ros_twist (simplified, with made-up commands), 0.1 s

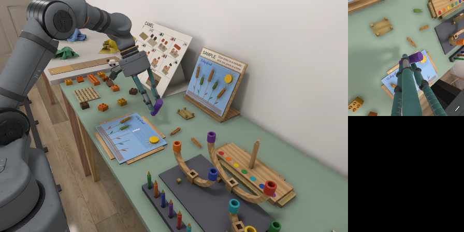R 542 217 824, 19 -38 -91, 21 -88 41, 28. Base. Camera 179 -456 1276, 47 69 -55, 83 -56 1

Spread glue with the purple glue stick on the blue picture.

twist: {linear: {x: 0.153, y: -0.019, z: -0.014}, angular: {x: 1.27, y: 0.14, z: -0.27}}
gripper: {position: 0.020}
cmd_vel: {linear: {x: 0.000, y: 0.000}, angular: {z: 0.00}}
